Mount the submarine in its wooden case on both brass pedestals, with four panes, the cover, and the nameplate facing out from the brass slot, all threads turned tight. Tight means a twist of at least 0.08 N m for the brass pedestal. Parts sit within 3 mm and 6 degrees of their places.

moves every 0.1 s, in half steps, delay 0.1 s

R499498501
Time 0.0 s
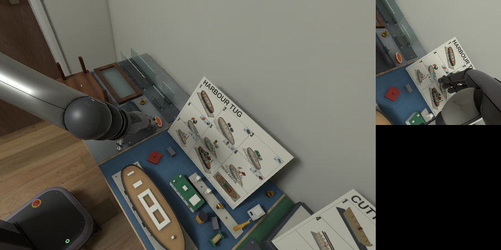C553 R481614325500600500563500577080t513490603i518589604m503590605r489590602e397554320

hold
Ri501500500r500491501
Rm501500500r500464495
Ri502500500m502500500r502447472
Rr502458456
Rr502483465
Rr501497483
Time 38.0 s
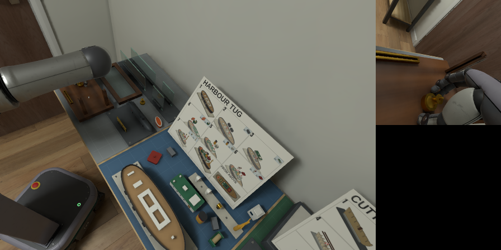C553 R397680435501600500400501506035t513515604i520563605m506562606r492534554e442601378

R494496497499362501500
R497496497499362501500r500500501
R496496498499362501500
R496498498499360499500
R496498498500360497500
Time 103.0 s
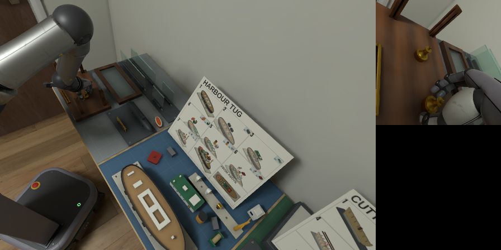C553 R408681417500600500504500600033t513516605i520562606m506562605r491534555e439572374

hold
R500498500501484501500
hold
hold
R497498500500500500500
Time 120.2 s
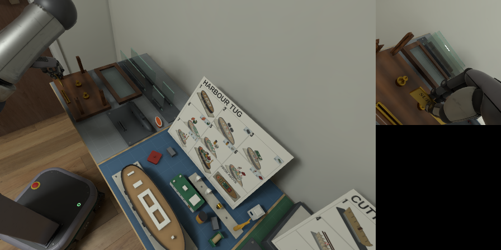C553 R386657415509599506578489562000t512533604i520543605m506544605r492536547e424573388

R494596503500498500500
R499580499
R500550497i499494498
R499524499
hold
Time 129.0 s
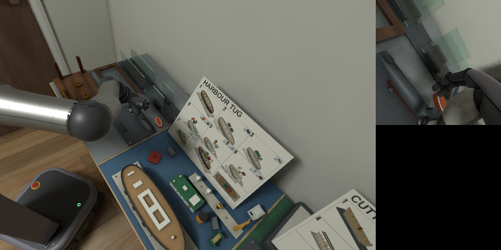C553 R470677396510599487579500562042t512512604i520566605m505567605r492534555e458592323

R497538500
hold
hold
hold
hold
Rt500506500i500495500m500495500
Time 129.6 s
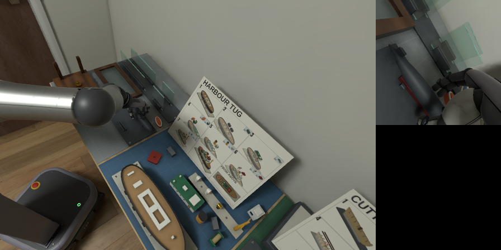C553 R470682396510599488579500562042t512512604i520566605m505567605r492534555e458591328

hold
Ri500495500m500495500
Rt500504500i500495500m500495500
Rt500503500i500495500m500495500
Rt500503500i500495500m500495500
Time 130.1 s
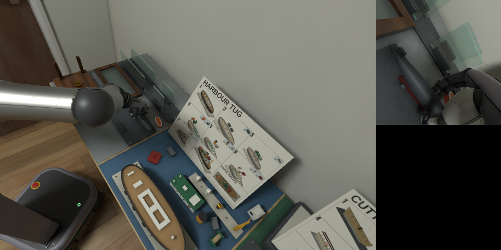C553 R470682396510599488579500562027t512519604i520558605m505559605r492534555e458591328

Rt500503500i500495500m500495500
Rt500504500i500495500m500495500
Rt500499500i500499500m500499500
Rt501506499i499497499m500498499
Rt501513497i499494498m500495498r500500498
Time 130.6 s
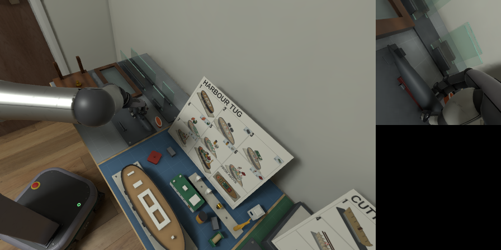C553 R470682396510599488579500562022t512520604i520555605m505555605r492534555e458591328

Rt502517495i499492497m500492496
R499486501r500500497
R499464501t501517496i499491498m499491497
R500432500501502499500r500500498e493526439
R499402501r500500498e486580407
R496380501500500500500t502517495m500492497r500500498e479614408
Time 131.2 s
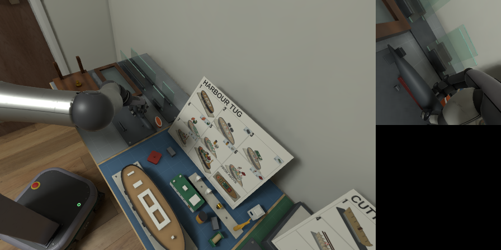C553 R471675396510599488579500561020t512521605i520554605m505554605r492534551e457595319

R494368500e479600438
R480378505r500501498e492530480
R451400518
R418432534
R393462546r500501498
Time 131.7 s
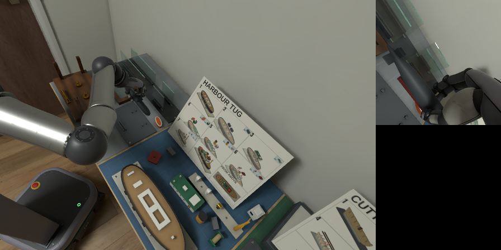C553 R466651398510599488579500562020t513521605i521554606m506554605r492535549e456600315

R380486550
R374498552
R373500554
R373500554
R370500553501502501500
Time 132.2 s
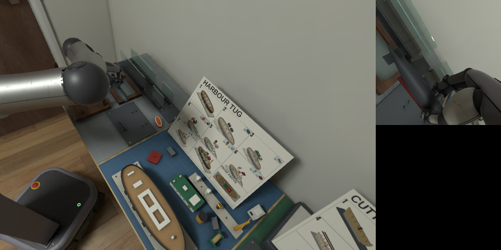C553 R441648408510599487579500561020t513521605i521554606m506554605r492535547e453573342

R370500553
R372500552
R372500552
R377506550e425496611
R389522544
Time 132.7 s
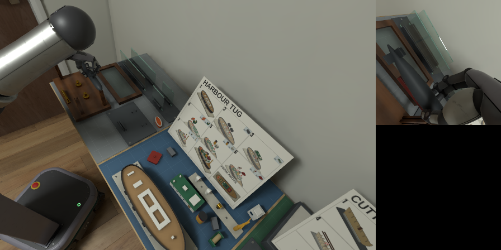C553 R415648420510599488580499561020t513521605i521554606m506554605r492535547e439566370

R414546533
R450576519
R478588506
R496584501
R499562499
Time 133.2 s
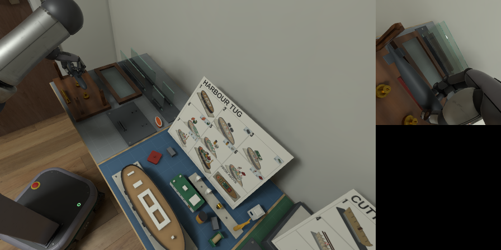C553 R401661425510599488580500561020t513521605i521554606m506554605r492535547e430574384

R499534499500500500500
hold
hold
hold
Rr500499502
hold
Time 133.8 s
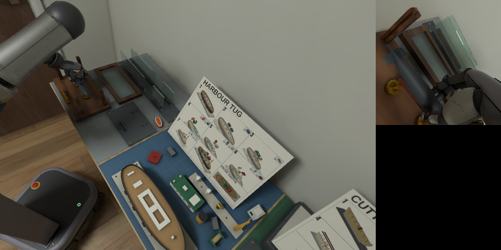C553 R401667425510599488580500561020t513521605i521554606m506554605r492535547e429576386

Rr500499502
Rr500498501
hold
Rr500498501
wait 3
R500500500497500503500
R501504501493500507500
R501506501491500511500
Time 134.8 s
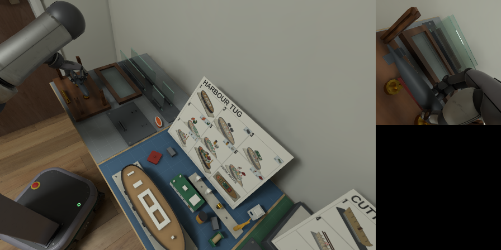C553 R401667425508599486580502561020t513521605i521554606m506554605r492532550e430577386

R501510501
R500510500496500504500
R499510499
R497510500
R497510500
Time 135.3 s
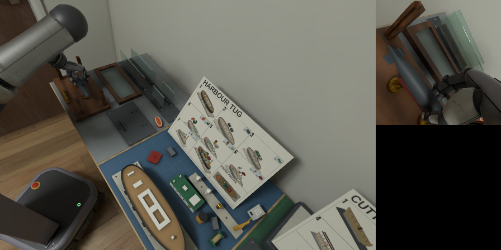C553 R402670425505598483579507560020t513521605i521554606m506554605r492532550e430578385

R499510499
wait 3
Rt501509498i499496499m500496499r500499501
Rt500499500i500499500m500499500r500500499
Rt500499500i500502500m500501500r500501500
Rt500498500i500503500m500503500r500501500
Rt500497500i500504500m500504500
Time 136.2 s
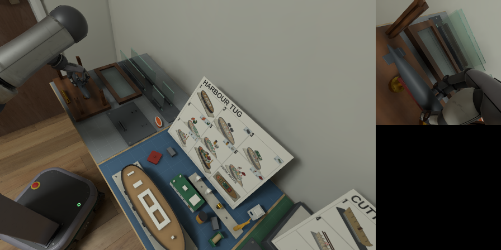C553 R402671425505598483579507560023t513519605i521555606m506555605r492532550e430579386

Rt500495500i500507500m500506500r500500501
Rt500497500i500505500r500501503
Rt500499500r500501504
Rt500501500
Rr500501502
